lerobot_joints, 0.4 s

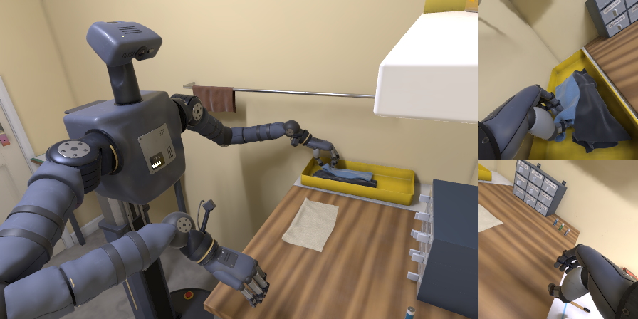R joints 66 64 -88 134 26 -63 84, 462 -178 216, 13 16 -98, 99 4 13, 34, tips 15 23 124, 21 71 125, 4 71 125, -12 72 121, -28 74 109. L joints -5 51 15 97 48 -47 5, 537 527 185, 30 3 -95, -95 -13 -30, 19, tips 15 -29 124, 21 -63 125, 4 -63 125, -12 -64 121, -27 -65 109. Torso joints 757. Base. Camera 670 -590 768, -40 81 -44, 91 41 -8
{"right_j1.pos": 66.3, "right_j2.pos": 64.3, "right_j3.pos": -88.1, "right_j4.pos": 134.2, "right_j5.pos": 26.1, "right_j6.pos": -63.0, "right_j7.pos": 84.3, "right_grip.pos": 35, "right_thumb_x.pos": 15.3, "right_thumb_y.pos": 22.7, "right_thumb_z.pos": 124.3, "right_index_x.pos": 21.4, "right_index_y.pos": 71.1, "right_index_z.pos": 125.3, "right_middle_x.pos": 3.9, "right_middle_y.pos": 71.5, "right_middle_z.pos": 125.4, "right_ring_x.pos": -12.3, "right_ring_y.pos": 71.9, "right_ring_z.pos": 121.5, "right_little_x.pos": -27.6, "right_little_y.pos": 73.7, "right_little_z.pos": 109.4, "left_j1.pos": -4.6, "left_j2.pos": 51.1, "left_j3.pos": 14.7, "left_j4.pos": 96.7, "left_j5.pos": 48.0, "left_j6.pos": -46.7, "left_j7.pos": 4.9, "left_grip.pos": 20, "left_thumb_x.pos": 14.9, "left_thumb_y.pos": -29.3, "left_thumb_z.pos": 124.2, "left_index_x.pos": 20.8, "left_index_y.pos": -63.1, "left_index_z.pos": 124.9, "left_middle_x.pos": 4.2, "left_middle_y.pos": -63.4, "left_middle_z.pos": 124.8, "left_ring_x.pos": -12.2, "left_ring_y.pos": -63.6, "left_ring_z.pos": 121.3, "left_little_x.pos": -27.4, "left_little_y.pos": -65.3, "left_little_z.pos": 109.2, "t1.pos": 757.0, "forward.pos": 0.0, "left.pos": 0.0, "turn_left.pos": 0.0}

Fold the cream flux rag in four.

{"right_j1.pos": 66.3, "right_j2.pos": 64.3, "right_j3.pos": -88.1, "right_j4.pos": 134.2, "right_j5.pos": 26.1, "right_j6.pos": -63.1, "right_j7.pos": 84.3, "right_grip.pos": 35, "right_thumb_x.pos": 15.0, "right_thumb_y.pos": 22.7, "right_thumb_z.pos": 124.3, "right_index_x.pos": 21.3, "right_index_y.pos": 70.9, "right_index_z.pos": 125.3, "right_middle_x.pos": 4.0, "right_middle_y.pos": 71.1, "right_middle_z.pos": 125.3, "right_ring_x.pos": -12.2, "right_ring_y.pos": 71.5, "right_ring_z.pos": 121.4, "right_little_x.pos": -27.8, "right_little_y.pos": 73.6, "right_little_z.pos": 109.4, "left_j1.pos": -3.5, "left_j2.pos": 52.5, "left_j3.pos": 13.5, "left_j4.pos": 96.6, "left_j5.pos": 48.4, "left_j6.pos": -49.8, "left_j7.pos": 5.9, "left_grip.pos": 31, "left_thumb_x.pos": 14.9, "left_thumb_y.pos": -25.1, "left_thumb_z.pos": 124.3, "left_index_x.pos": 20.8, "left_index_y.pos": -68.9, "left_index_z.pos": 124.9, "left_middle_x.pos": 4.2, "left_middle_y.pos": -69.0, "left_middle_z.pos": 124.8, "left_ring_x.pos": -12.2, "left_ring_y.pos": -69.5, "left_ring_z.pos": 121.3, "left_little_x.pos": -27.2, "left_little_y.pos": -71.0, "left_little_z.pos": 109.2, "t1.pos": 757.0, "forward.pos": 0.0, "left.pos": 0.0, "turn_left.pos": 0.0}
